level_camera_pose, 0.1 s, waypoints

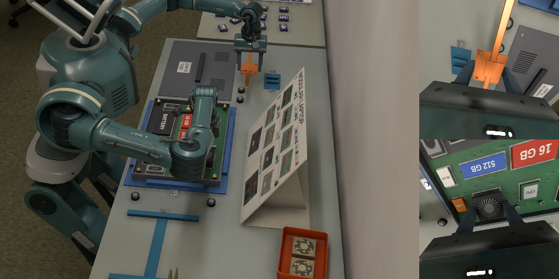R 5 1173 1344, 0 100 0, 11 0 99, 58. L 160 1140 1767, 2 100 -1, -99 2 11, 61. Base. Camera 1220, 1 64 77, 100 -2 0
R501793586500600500511500599058 L540785692502600499401502511061 B500500500

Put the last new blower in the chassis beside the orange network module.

R501794586500600500511500599056 L540785692501600500401501510051
